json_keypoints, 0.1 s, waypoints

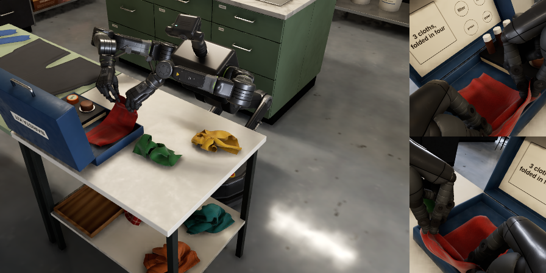R 607 -96 106, -4 34 -94, 93 37 9, 0, tips 16 39 125, 25 49 125, 5 50 124, -10 43 56, -22 42 51. L 609 0 105, -1 -28 -96, -94 34 -9, 0, tips 15 -40 126, 24 -47 125, 8 -52 128, -10 -43 56, -22 -42 51. Base. Camera 1579 1034 1044, -65 -45 -61, -59 81 3
{"right": {"points": [611.6, -136.4, 218.4, 597.3, -99.5, 104.7, 615.8, -92.1, 106.5], "thumb": [15.6, 39.3, 124.7], "index": [24.6, 49.5, 125.5], "middle": [4.7, 50.0, 124.5], "ring": [-10.4, 42.9, 55.7], "little": [-22.0, 41.9, 50.7]}, "left": {"points": [610.1, 33.8, 219.6, 600.0, 3.3, 103.6, 618.8, -3.4, 105.5], "thumb": [14.6, -39.9, 126.2], "index": [23.9, -47.3, 124.7], "middle": [7.8, -52.2, 127.7], "ring": [-10.1, -42.6, 55.8], "little": [-21.9, -41.7, 50.7]}, "base": [0.0, 0.0, 0.000]}

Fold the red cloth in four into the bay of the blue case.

{"right": {"points": [634.0, -141.8, 225.7, 618.6, -103.8, 112.4, 637.1, -96.3, 114.2], "thumb": [17.7, 62.5, 114.9], "index": [19.8, 36.6, 119.8], "middle": [5.4, 40.4, 119.3], "ring": [-10.6, 42.6, 55.9], "little": [-21.4, 41.7, 50.9]}, "left": {"points": [631.0, 27.9, 227.5, 621.5, -1.5, 111.2, 640.3, -8.1, 113.0], "thumb": [16.6, -63.9, 117.2], "index": [20.9, -39.3, 120.7], "middle": [4.8, -39.2, 120.7], "ring": [-10.3, -42.8, 55.6], "little": [-21.4, -41.5, 51.0]}, "base": [-0.2, 0.0, 0.000]}
